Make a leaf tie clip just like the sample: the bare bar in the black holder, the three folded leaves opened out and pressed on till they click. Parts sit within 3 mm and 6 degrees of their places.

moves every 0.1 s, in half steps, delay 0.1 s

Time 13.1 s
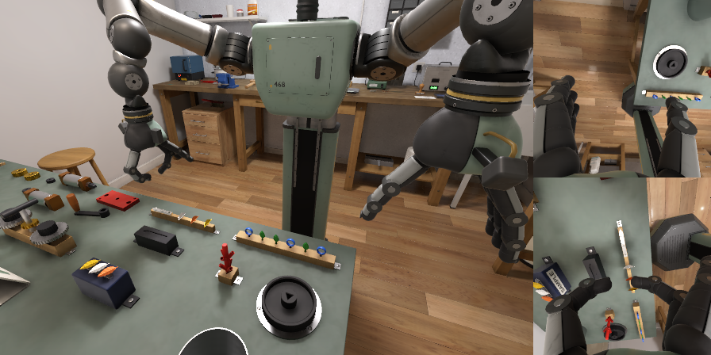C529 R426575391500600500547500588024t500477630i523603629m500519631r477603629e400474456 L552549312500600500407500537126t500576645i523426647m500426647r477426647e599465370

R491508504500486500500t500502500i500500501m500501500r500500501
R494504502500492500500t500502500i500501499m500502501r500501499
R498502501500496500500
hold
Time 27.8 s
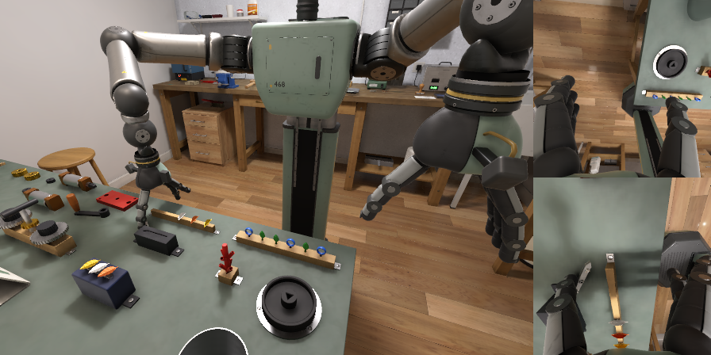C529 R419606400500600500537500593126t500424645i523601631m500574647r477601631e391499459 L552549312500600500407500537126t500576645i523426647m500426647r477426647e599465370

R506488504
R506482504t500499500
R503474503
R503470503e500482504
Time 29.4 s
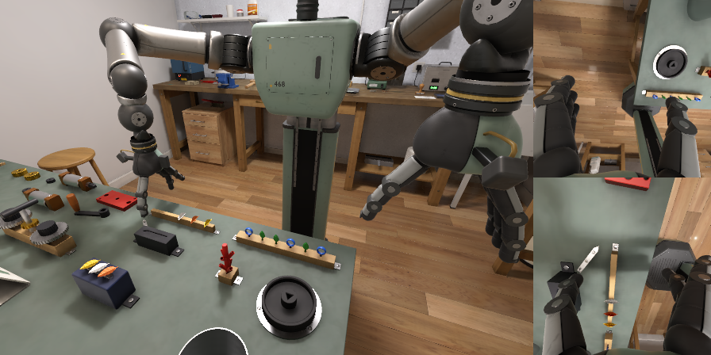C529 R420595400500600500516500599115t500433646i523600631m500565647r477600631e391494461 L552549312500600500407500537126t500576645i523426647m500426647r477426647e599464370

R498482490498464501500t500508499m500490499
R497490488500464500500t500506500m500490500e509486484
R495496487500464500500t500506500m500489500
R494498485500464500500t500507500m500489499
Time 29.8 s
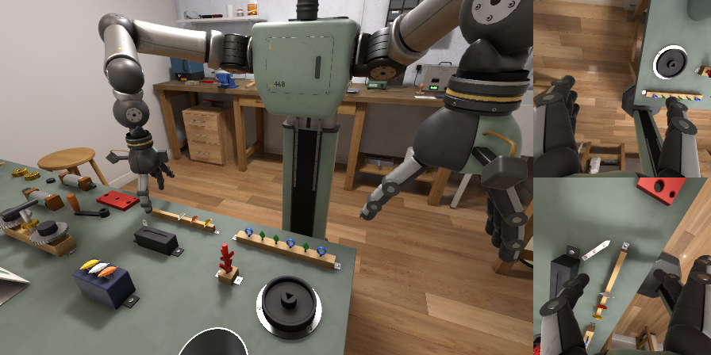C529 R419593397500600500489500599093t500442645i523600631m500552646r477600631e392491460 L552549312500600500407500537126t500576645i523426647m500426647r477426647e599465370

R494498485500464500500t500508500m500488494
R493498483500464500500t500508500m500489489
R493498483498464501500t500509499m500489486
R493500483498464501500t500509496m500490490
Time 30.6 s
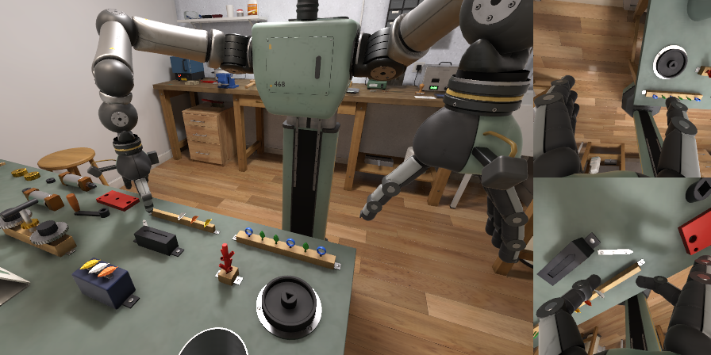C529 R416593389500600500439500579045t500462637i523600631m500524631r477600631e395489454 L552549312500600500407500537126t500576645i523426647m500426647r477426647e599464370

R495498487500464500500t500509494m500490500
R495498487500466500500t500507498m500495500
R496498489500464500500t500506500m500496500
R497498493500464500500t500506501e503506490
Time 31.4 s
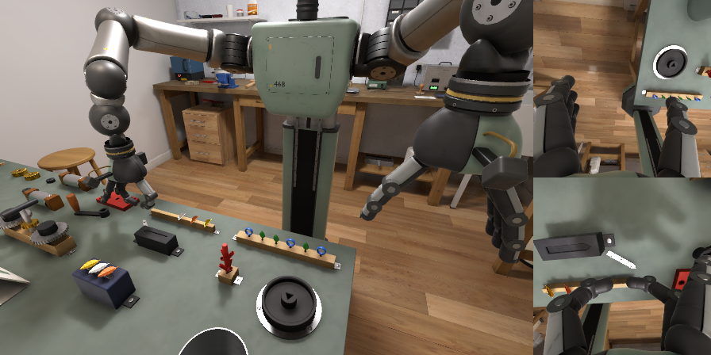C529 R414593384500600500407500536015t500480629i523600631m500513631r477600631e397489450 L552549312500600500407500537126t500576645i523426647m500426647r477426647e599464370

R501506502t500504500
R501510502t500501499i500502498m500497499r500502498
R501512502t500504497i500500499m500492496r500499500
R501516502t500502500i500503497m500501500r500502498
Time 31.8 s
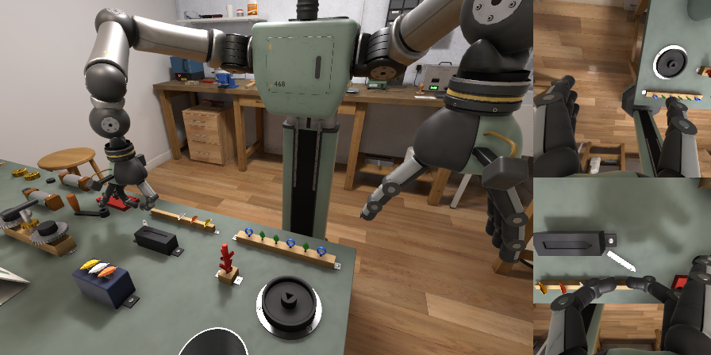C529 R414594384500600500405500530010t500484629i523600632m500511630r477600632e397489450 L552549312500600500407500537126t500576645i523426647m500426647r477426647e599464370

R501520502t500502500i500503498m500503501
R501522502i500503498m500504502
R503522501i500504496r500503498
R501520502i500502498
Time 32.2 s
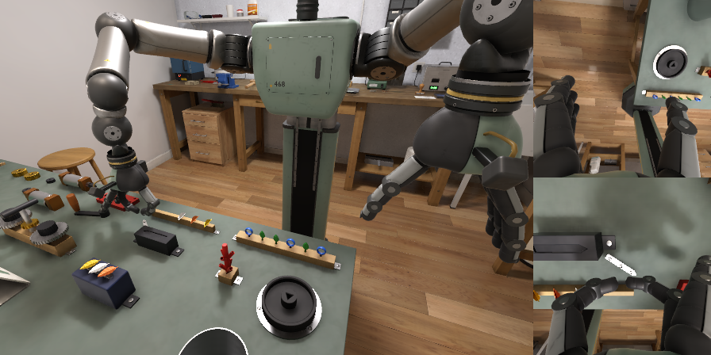C529 R414599384500600500405500531009t500486629i523601631m500512630r477599632e397491449 L552549312500600500407500537126t500576645i523426647m500426647r477426647e599464370

R501520502i500503497r500504497
R501518502
R501516502
R501512502
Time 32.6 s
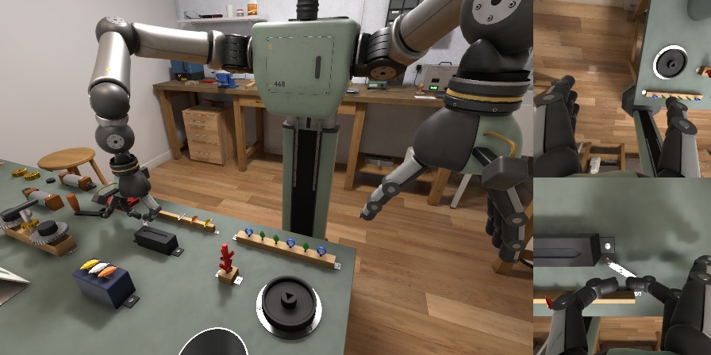C529 R414604384500600500405500531009t500486629i523600631m500512631r477602630e397494447 L552549312500600500407500537126t500576645i523426647m500426647r477426647e599464370

R501508502
hold
R501500502
R503500501
hold
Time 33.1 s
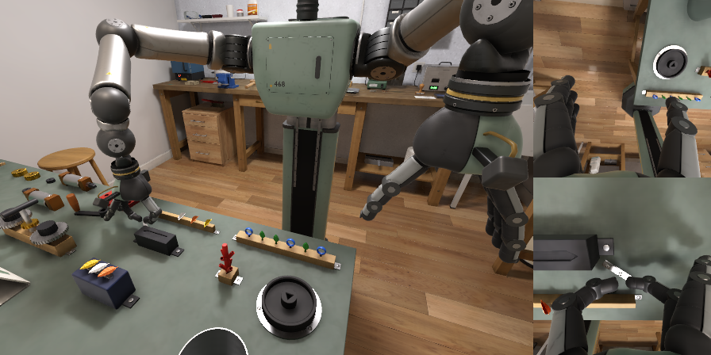C529 R414606384500600500405500531009t500486629i523600631m500512631r477601630e397495447 L552549312500600500407500537126t500576645i523426647m500426647r477426647e599464370

hold
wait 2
R501506502
R501512502
R500512500e499520496
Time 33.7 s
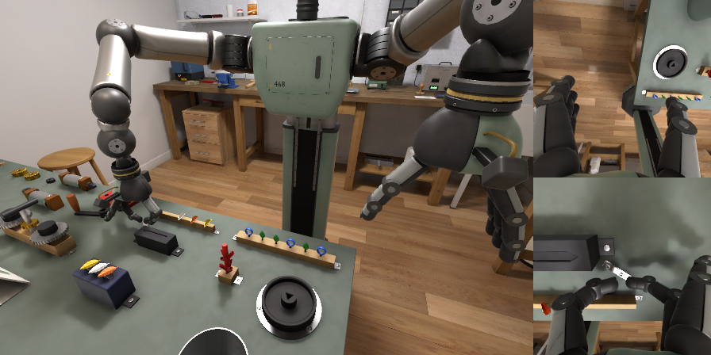C529 R414606384500600500405500531009t500486629i523600631m500512631r477601630e397496447 L552549312500600500407500537126t500576645i523426647m500426647r477426647e599464370

R500508500e497522499
hold
R501500502
hold
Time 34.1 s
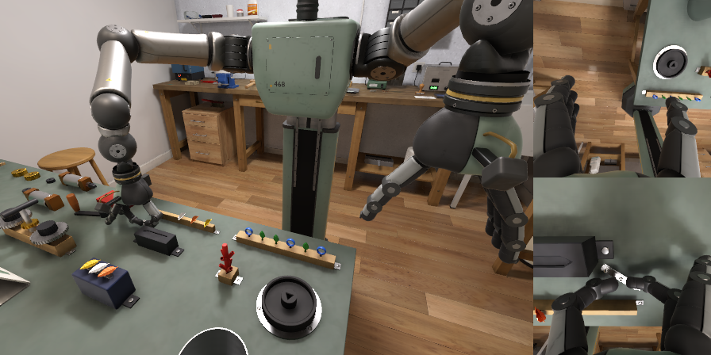C529 R414609384500600500405500531009t500486629i523600631m500512631r477601630e397499447 L552549312500600500407500537126t500576645i523426647m500426647r477426647e599465370

hold
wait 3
R501500502
R501502502
R501502502
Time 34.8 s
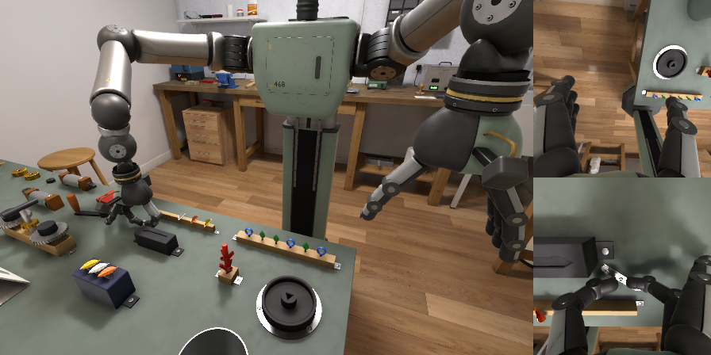C529 R414609384500600500405500531009t500486629i523600631m500512631r477601630e397499447 L552549312500600500407500537126t500576645i523426647m500426647r477426647e599465370

R501502502
hold
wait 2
Rt500503500i500502498m500496500
Rt500505500m500495500
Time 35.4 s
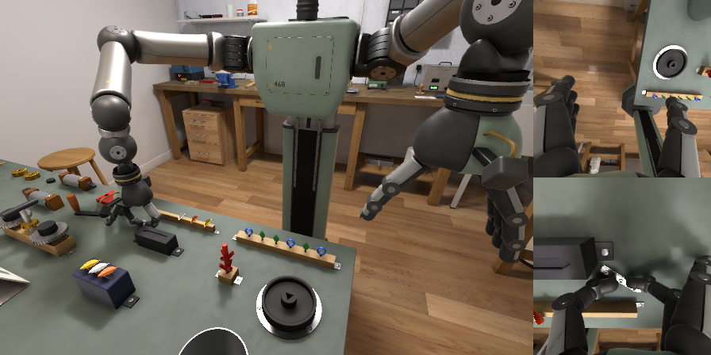C529 R414609384500600500405500531009t500486629i523600631m500512631r477601630e397499446 L552549312500600500407500537126t500576645i523426647m500426647r477426647e599465370

Rm500495500
Rt500504500m500495500
Rt500504500i500503497m500496500
Rt500500499i500503498m500497498r500501499
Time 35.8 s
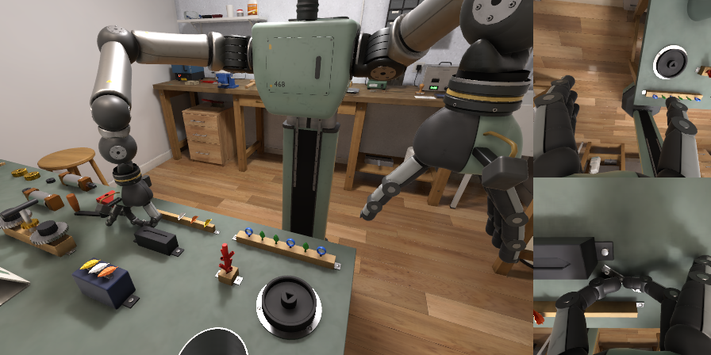C529 R414609384500600500405500531001t500490629i523599632m500508631r477601630e397499446 L552549312500600500407500537126t500576645i523426647m500426647r477426647e599465370

Rt500502498i500499500m500494496r500498502
Rt500502497i500496503r500495504
Rt500504498i500494505r500493505
Ri500494505m500494497r500494505
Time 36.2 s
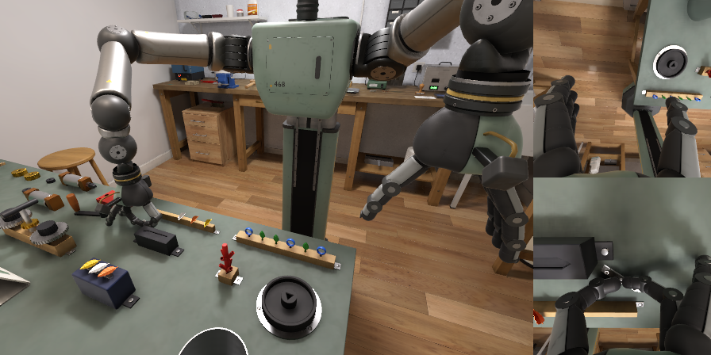C529 R414609384500600500405500531001t500489629i523598633m500507631r477599633e397499446 L552549312500600500407500537126t500576645i523426647m500426647r477426647e599465370

Ri500493505r500493505
Rr500493504
Ri500496503r500497502
Ri500495503r500495503
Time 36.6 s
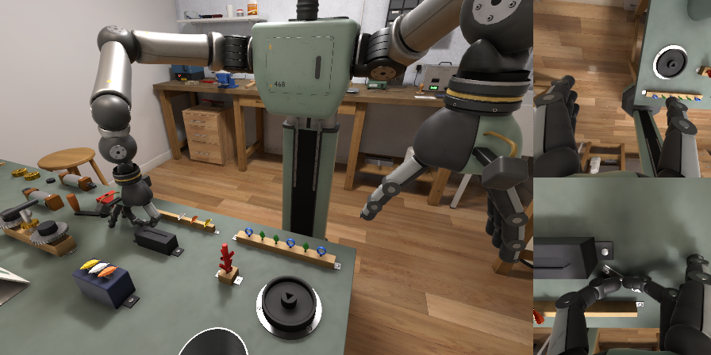C529 R414609384500600500405500531000t500489629i523592638m500507631r477591638e397499446 L552549312500600500407500537126t500576645i523426647m500426647r477426647e599465370

Ri500496502r500494504
Ri500498501r500495503
Ri500496502
Ri500495503
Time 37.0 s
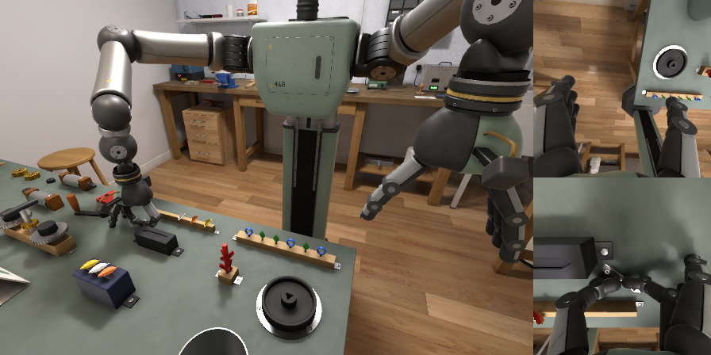C529 R414609384500600500405500531000t500489629i523589639m500507631r477589639e397499446 L552549312500600500407500537126t500576645i523426647m500426647r477426647e599465370

hold
Ri500495503r500495503
R501498502
R501494502
R503492501
R503490501
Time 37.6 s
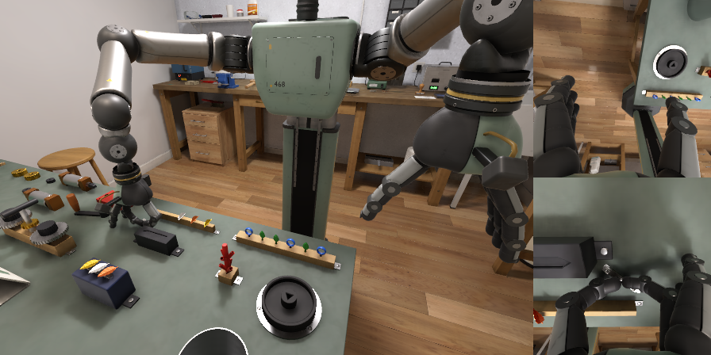C529 R413609384500600500405499531000t500489629i523586641m500507631r477587641e397499446 L552549312500600500407500537126t500576645i523426647m500426647r477426647e599465370

R501488502
R501488502
Ri500498501r500499500
R501496502
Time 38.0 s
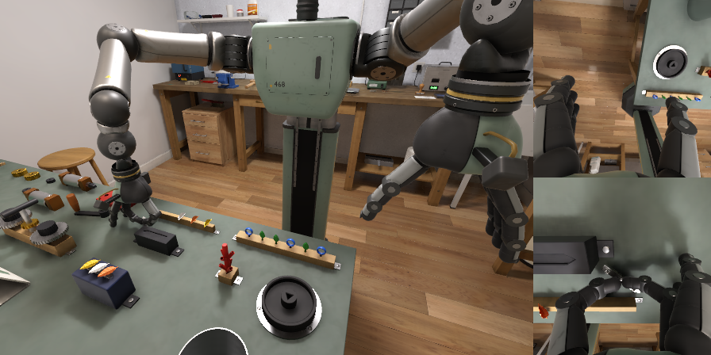C529 R414607384500600500405500531000t500489629i523584642m500507631r477585642e397498447 L552549312500600500407500537126t500576645i523426647m500426647r477426647e599465370

Rt500504497r500498501
hold
hold
R501492502500498500500
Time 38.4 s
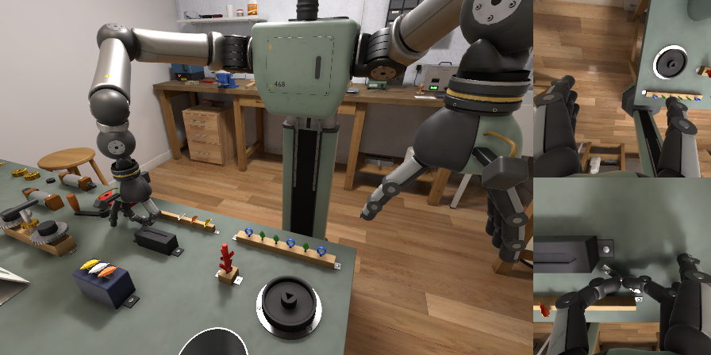C529 R414606384500600500405500531000t500489629i523583643m500507631r477583643e397498447 L552549312500600500407500537126t500576645i523426647m500426647r477426647e599465370

R501486502500496500500
R501480502500494500500
R503474503500492500500
R504460500500488500500
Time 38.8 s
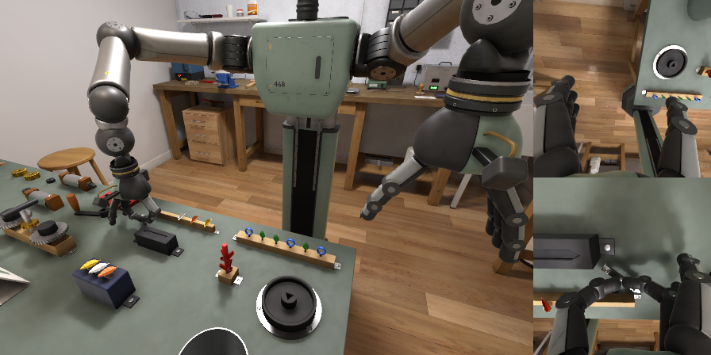C529 R413604384501600500404500528000t500489629i523583643m500507631r477582643e397497448 L552549312500600500407500537126t500576645i523426647m500426647r477426647e599465370

R509452494500482500500
R517464484501474502500
R526482474501468502500
R529494469500468500500
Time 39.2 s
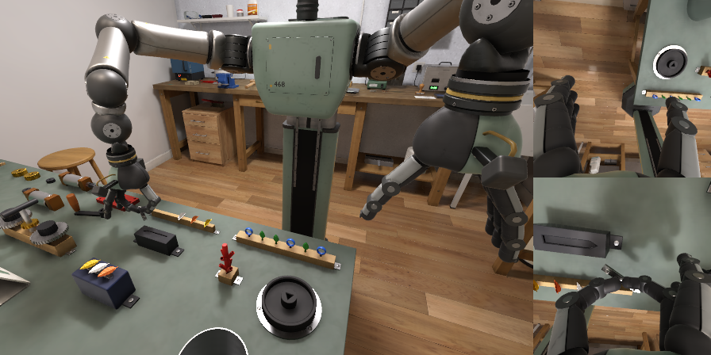C529 R415596382500600500401500515000t500489629i523583643m500507631r477582643e398492447 L552548312500600500407500537126t500576645i523426647m500426647r477426647e599464370

R532498468500466500500
R532500468498466501500
R532500468498468501500
R531498469500468500500
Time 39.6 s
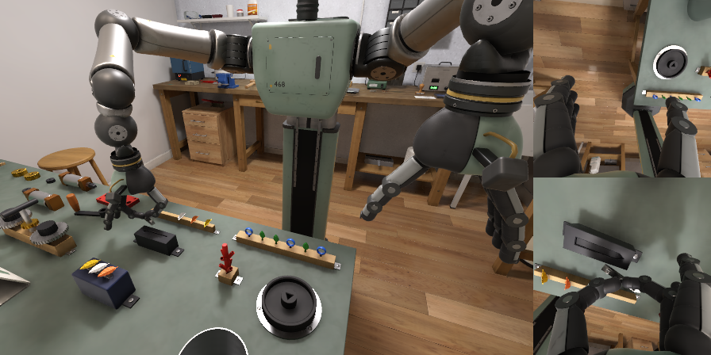C529 R422596375500600500401500489000t500489629i523583643m500507631r477582643e403491440 L552549312500600500407500537126t500576645i523426647m500426647r477426647e599465370

R529498469500468500500
R526502474498472501500
R522506480500478500500
R511508489500488500500
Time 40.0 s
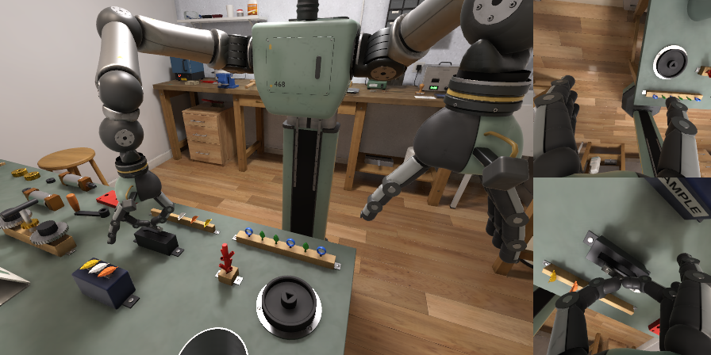C529 R428596368500600500406500467000t500489629i523583643m500507631r477582643e408490432 L552549312500600500407500537126t500576645i523426647m500426647r477426647e599464370

R504510499
R501508502
R499504503
hold
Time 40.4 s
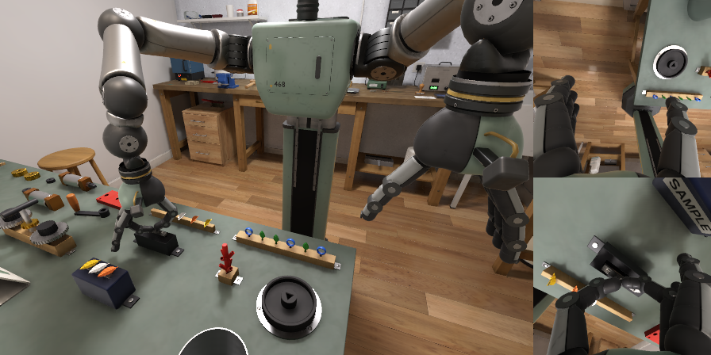C529 R430598366500600500408500462000t500489629i523583643m500507631r477582643e410491430 L552549312500600500407500537126t500576645i523426647m500426647r477426647e599464370

R501500502
hold
R501498502500498500500
hold
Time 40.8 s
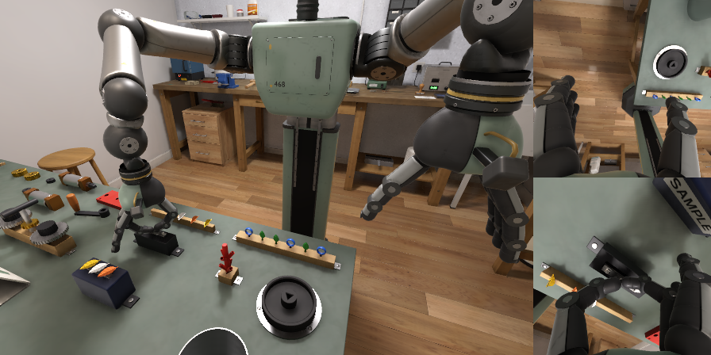C529 R430599366500600500408500462000t500489629i523583643m500507631r477582643e410492430 L552549312500600500407500537126t500576645i523426647m500426647r477426647e599464370

hold
R499500503500498500500
R498500501500496500500
R499502503
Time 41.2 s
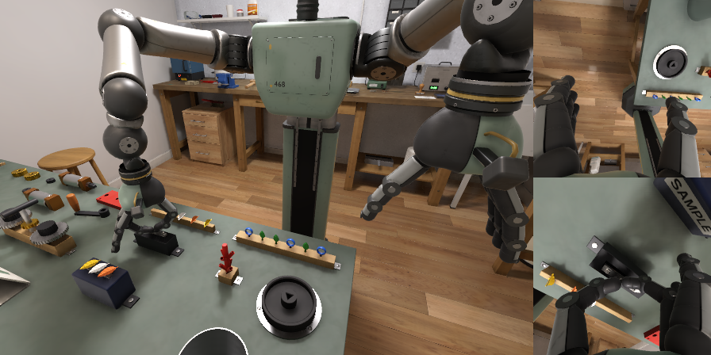C529 R429599366500600500408500460000t500489629i523583643m500507631r477582643e410492430 L552549312500600500407500537126t500576645i523426647m500426647r477426647e599464370

R501504502
R501506502
R501504502
R501502502
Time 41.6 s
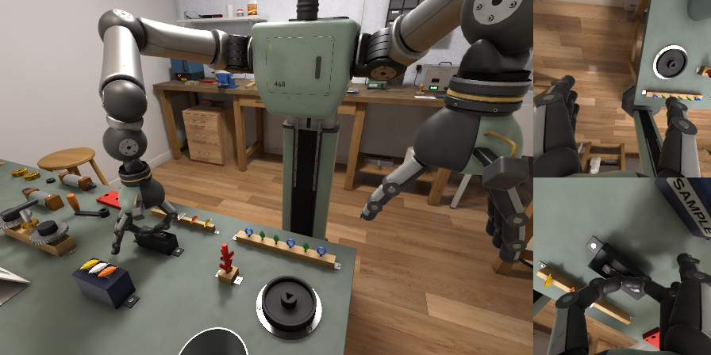C529 R429600366500600500409500459000t500489629i523583643m500507631r477582643e410492430 L552549312500600500407500537126t500576645i523426647m500426647r477426647e599464370

R501502502
hold
hold
hold
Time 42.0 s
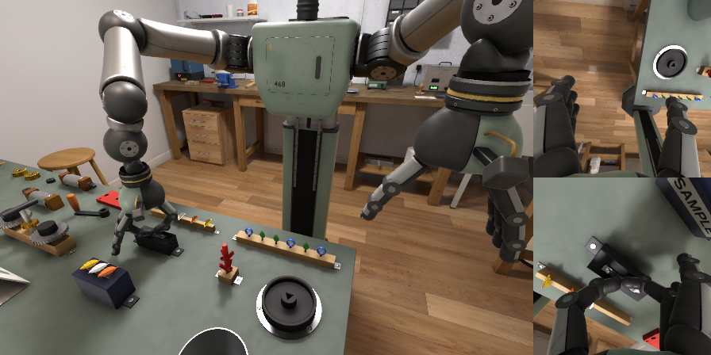C529 R429600366500600500409500459000t500489629i523583643m500507631r477582643e410492430 L552549312499600500407500537126t500576645i523426647m500426647r477426647e599464370

Rt500502499m500497499
R500500504t500500501m500499500
R500498504t500499500m500501500
hold
R501496502t500498500m500502500
Rt500496500i500507496m500505500r500507496
Rt500493500i500513492m500507500r500513492
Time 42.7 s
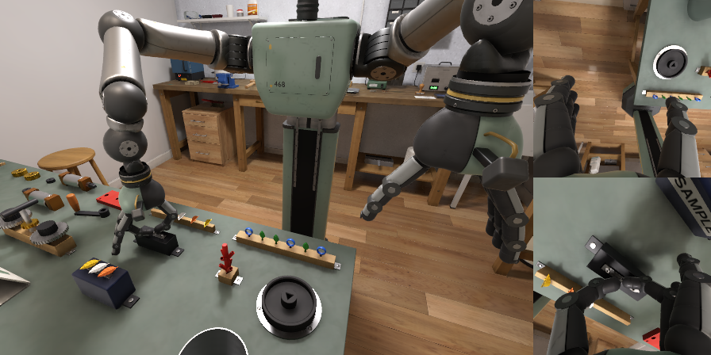C529 R429600366500600501409500459002t500488629i523583643m500508631r477582643e410492430 L552549312500600500407500537126t500576645i523426647m500426647r477426647e599465370

R501496502t500495500i500513491m500507500r500513491
Ri500512491r500512491
Ri500509493r500509493
hold
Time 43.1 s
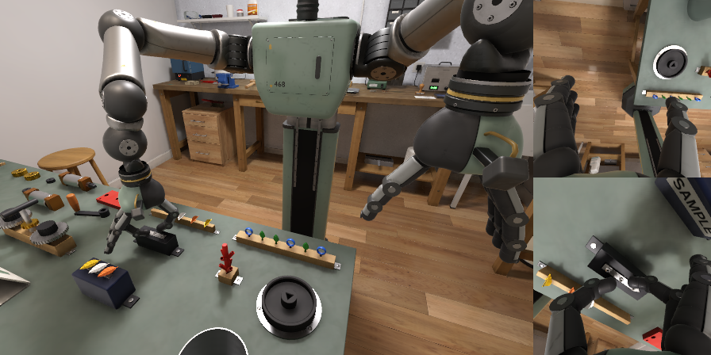C529 R429600366500600500409500459015t500483629i523596634m500515631r477596635e410492430 L552549312500600500407500537126t500576645i523426647m500426647r477426647e599464370

Rr500504497
Ri500501499
hold
Rt500502500m500498500
R501494502t500505500m500494500
R501488502
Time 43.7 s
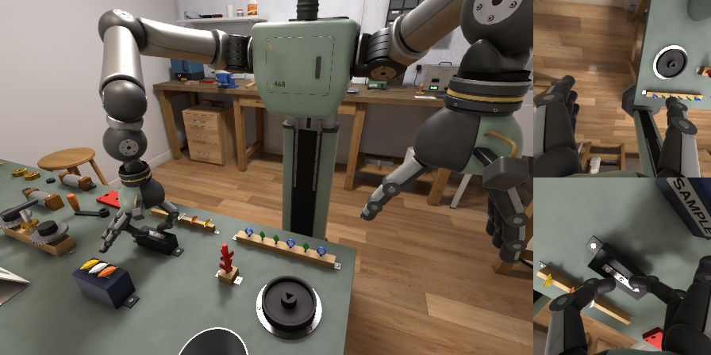C529 R429600366500600500409500459016t500483629i523602629m500516631r477603629e410492430 L552549312500600500407500537126t500576645i523426647m500426647r477426647e599464370

R501482502t500505499m500494499
R500482504m500494499
R500488504500504500500t500504500m500494500
R500496504500510500500m500495500
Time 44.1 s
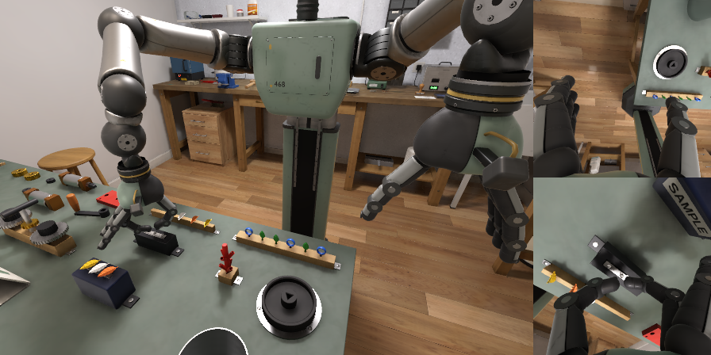C529 R429597366500600500409500459004t500488629i523602629m500509631r477603629e410490430 L552549312500600500407500537126t500576645i523426647m500426647r477426647e599464370

R501498504500516500500t500504500
R501498504500522500500t500504500
R502498506499528498500t500501499i500499500m500497498
R501498508499534498500t500501498i500496503m500495497r500497502
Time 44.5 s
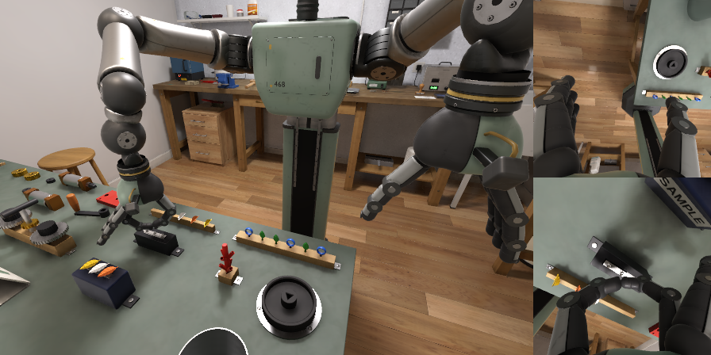C529 R429596367500600500405500470000t500491630i523602629m500506631r477603629e409491431 L552549312500600500407500537126t500576645i523426647m500426647r477426647e599464370

R501498508500536500500t500501498i500494505r500496504
R500496506500536500500i500496503m500496498r500495504
R500496506500536500500t500502499i500496504r500494505
R501498508500536500500i500495504
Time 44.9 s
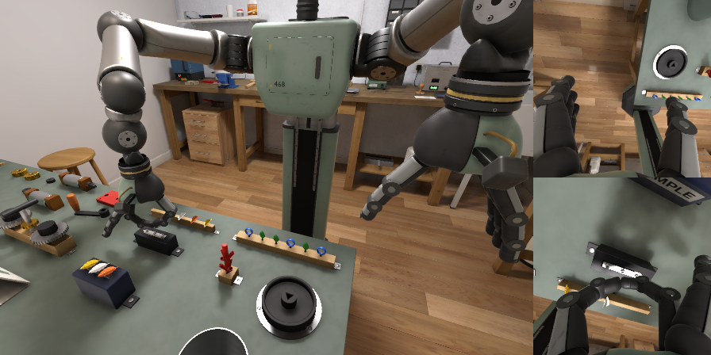C529 R429596368500600500400500496000t500490629i523597633m500504631r477599632e408492432 L552549312500600500407500537126t500576645i523426647m500426647r477426647e599464370

R501498508500536500500i500494504r500496503
R500498506500538500500i500498501e501502497
R500496506500536500500i500498501
R502496506500536500500r500498501
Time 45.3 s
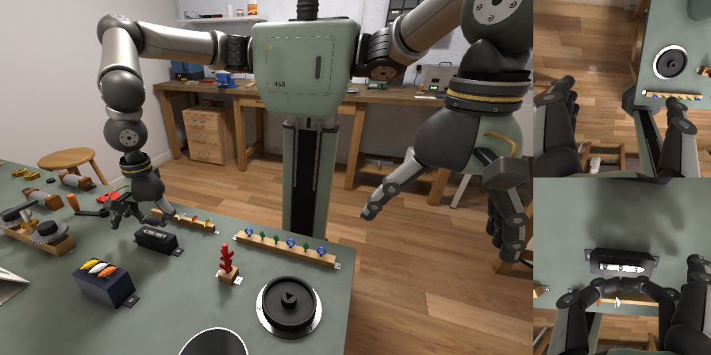C529 R429596369500600500403500524000t500490629i523592637m500504631r477594637e406494433 L552549312500600500407500537126t500576645i523426647m500426647r477426647e599464370

R501498508500536500500
R501498508500536500500t500501499i500499501m500497498r500498501
R502498510500536500500
R502498510500536500500
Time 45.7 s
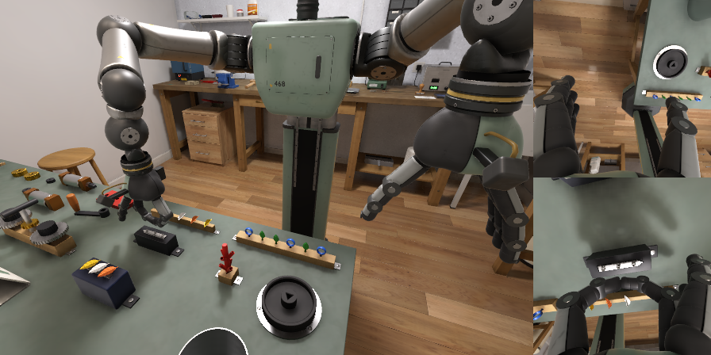C529 R430596370500600500413500549000t500490629i523591638m500505631r477591638e405495434 L552549312500600500407500537126t500576645i523426647m500426647r477426647e599464370

R502498510500536500500
R502498510500536500500
R502498510500536500500
R501498513500536500500
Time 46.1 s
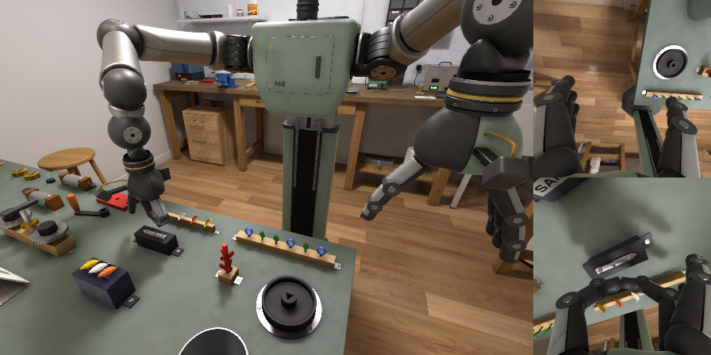C529 R430595372500600500429500571000t500490629i523591638m500504630r477591638e404496436 L552549312500600500407500537126t500576645i523426647m500426647r477426647e599464370

R501498514500536500500e499496503
R501498514499536498500e503484501
R502500516499536498500t500501499m500498499
R503500518500536500500
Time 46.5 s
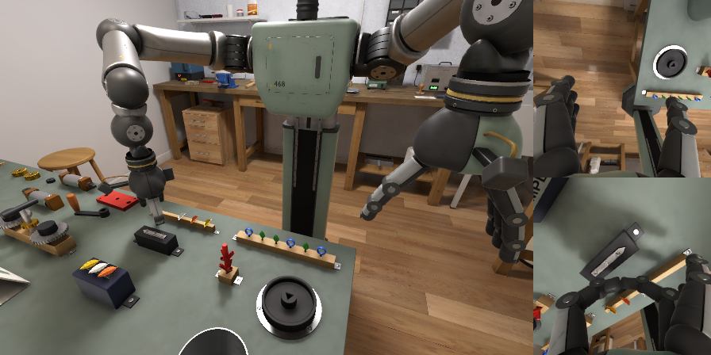C529 R430595374500600500451500587000t500490629i523591638m500504630r477591638e403495437 L552549312500600500407500537126t500576645i523426647m500426647r477426647e599464370

R504500520500536500500
R501502519500536500500
R502502521502536499500
R504500520500536500500
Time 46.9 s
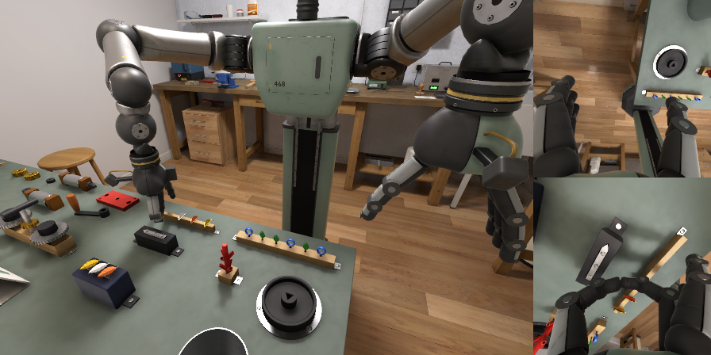C529 R431596378500600500477500597000t500490629i523591638m500504630r477591638e401496440 L552549312500600500407500537126t500576645i523426647m500426647r477426647e599464370

R504500520500536500500e495496509
R502500521500536500500e500486504
R503500518500536500500e498492505
R504502520500536500500e493506509
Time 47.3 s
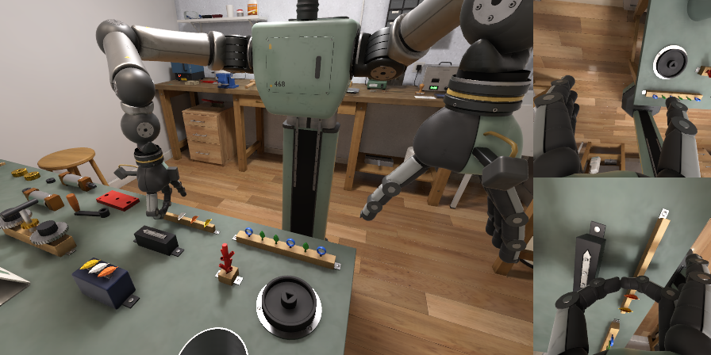C529 R431596382500600500505500600000t500490629i523591638m500504630r477591638e400495443 L552549312500600500407500537126t500576645i523426647m500426647r477426647e599464370

R503506525500536500500e493512509
R502512527500534500500e492510512
R503520529500524500500
R505526528500514500500
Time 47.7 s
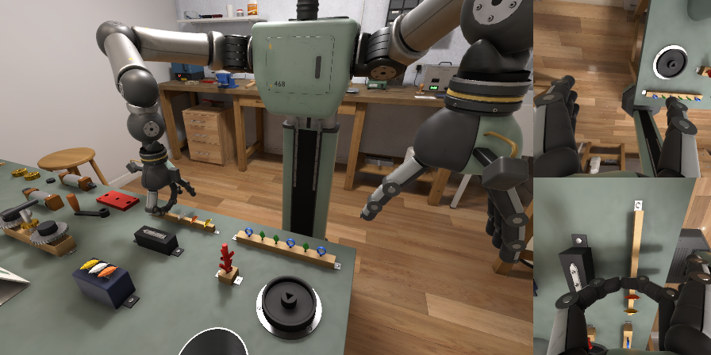C529 R432598386499600500531500595000t500490629i523591638m500504630r477591638e398497446 L552549312500600500407500537126t500576645i523426647m500426647r477426647e599464370

R503524523
R501516514
R502510510
R502504506t500501499
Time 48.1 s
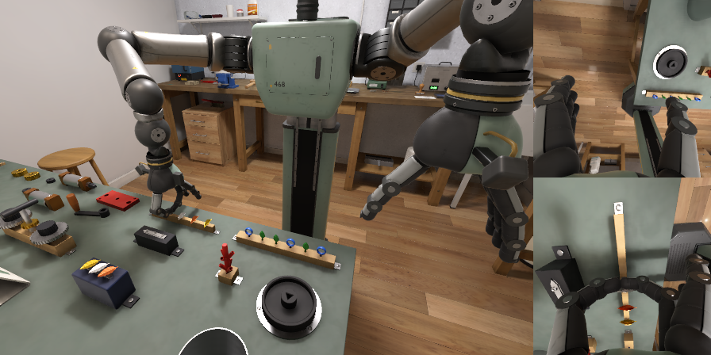C529 R432603391500600500537500593000t500490629i523591638m500504630r477591638e396500448 L552549312500600500407500537126t500576645i523426647m500426647r477426647e599465370

hold
hold
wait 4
R512500497500502500500
R526502494
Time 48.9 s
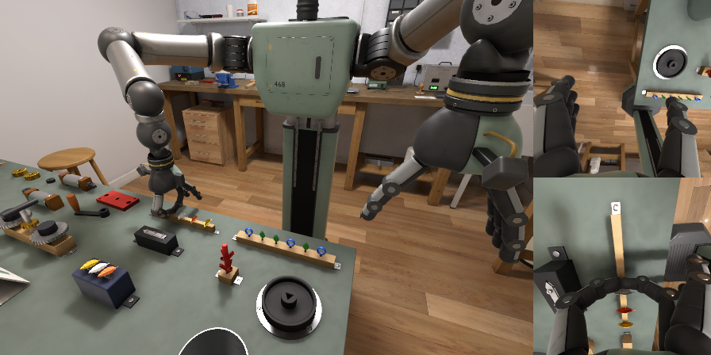C529 R432604392500600500537500593000t500490628i523591638m500504630r477591638e396500448 L552549312500600500407500537126t500576645i523426647m500426647r477426647e599465370

R527502493
R521500494
R519500494
R517500495t500502499m500497498
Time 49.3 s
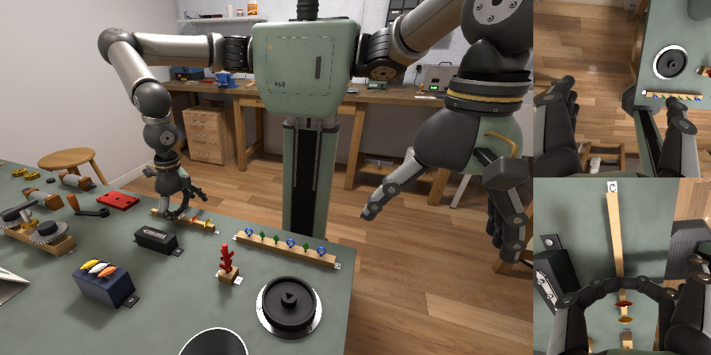C529 R437604390499600500538500593000t500490628i523591638m500504630r477591638e398501444 L552549312500600500407500537126t500576645i523426647m500426647r477426647e599465370

R514506497t500503499i500497502m500496498r500497502
R508512499i500496503r500495503
R506516500i500495503m500496499r500494504
R505516502r500495503
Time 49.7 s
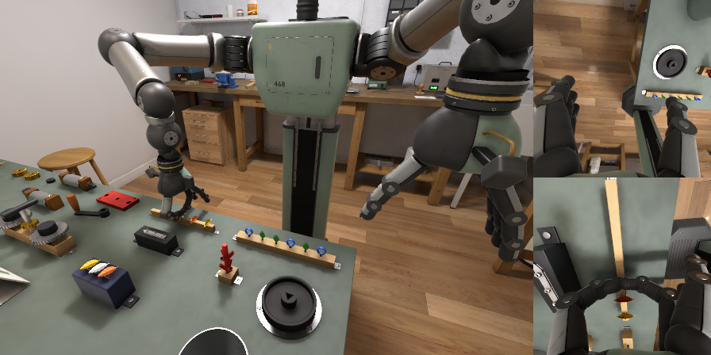C529 R439604389499600500538501593000t500491627i523589640m500504629r477588640e399501442 L552549312500600500407500537126t500576645i523426647m500426647r477426647e599465370

R503514503m500495499r500496502
Rt500503500i500498501
R500506504i500498501
R501498504i500498501
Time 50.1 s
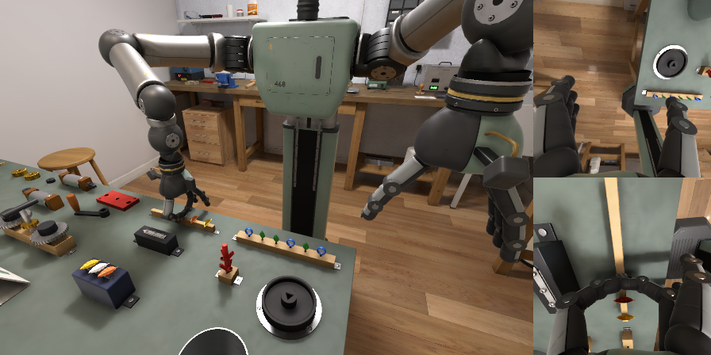C529 R440605389499600499538501593000t500491627i523585642m500504629r477583643e399502442 L552549312499600500407499537126t500576645i523426647m500426647r477426647e599465370

R503492503i500498501
R508488499
R523492493t500503499m500496498
R536498488m500495497
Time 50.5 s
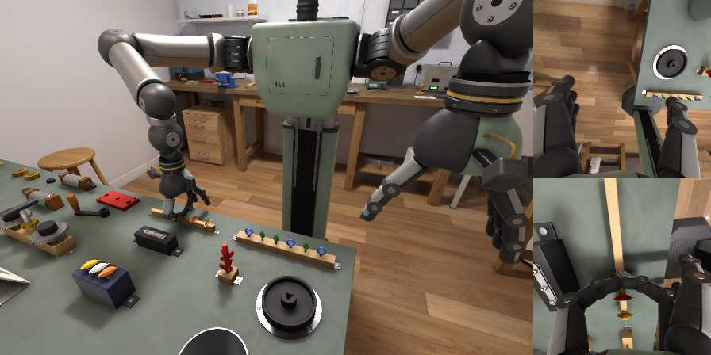C529 R440604388500600500538500593000t500491628i523583643m500504630r477583643e400501441 L552549312500600500407500537126t500576645i523426647m500426647r477426647e599465370

R534502489
R525500492
R519500494
R517502495
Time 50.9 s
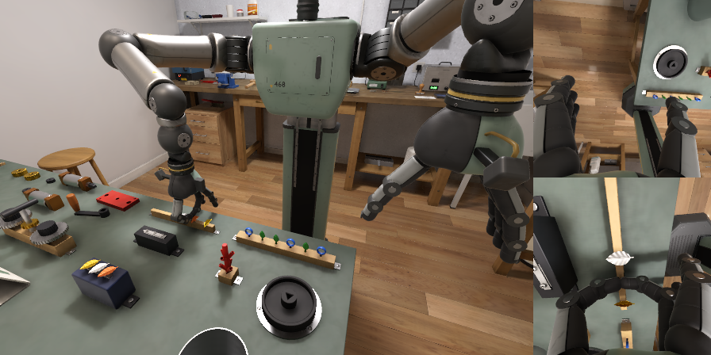C529 R447604386499600500538500593000t500491628i523583643m500504630r477583643e403502436 L552549312499600500407499537126t500576645i523426647m500426647r477426647e599465370

R512508497
R508512499
R507514501i500499500
R503516503
